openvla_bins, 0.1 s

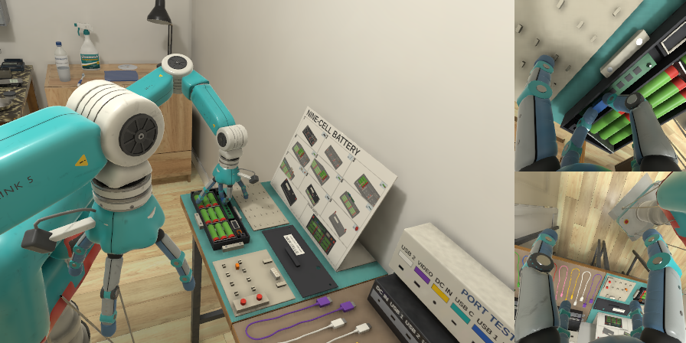R -160 133 455, -11 84 53, 6 -53 85, 126, tips 0 -73 123, 72 0 123, 0 72 123, -72 0 123. L -106 85 1113, -16 85 51, 39 53 -75, 13, tips 0 13 123, 76 0 122, 0 -14 122, -79 0 121. Base. Camera 699, 11 -84 -53

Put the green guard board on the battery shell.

128 128 128 128 128 128 255 128 128 128 128 128 128 128 128 128 128 128 128 128 127 128 128 128 128 27 128 130 129 128 128 128 128 125 129 128 128 128 128 128 128
